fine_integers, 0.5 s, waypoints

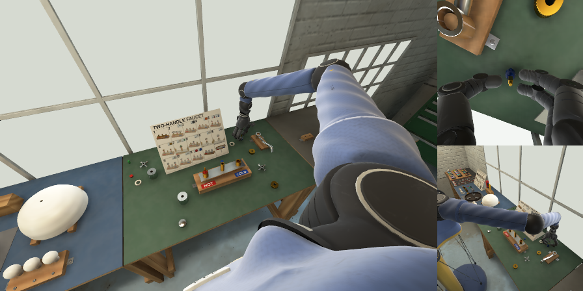R 761 -690 31, 0 0 -100, -23 97 0, 29, tips 0 -26 159, 15 25 160, -15 25 160. Base. Camera 123 -57 839, 58 -40 -71, -57 -82 0
76054,-69009,3103,-3632,31188,71,2851,0,-2613,15883,1517,2502,16005,-1517,2474,16002,0,0,0

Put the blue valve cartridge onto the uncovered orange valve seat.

76006,-68942,1200,-3635,31160,59,2842,0,-2619,15881,1517,2522,15997,-1517,2484,15994,-6,-1,-1
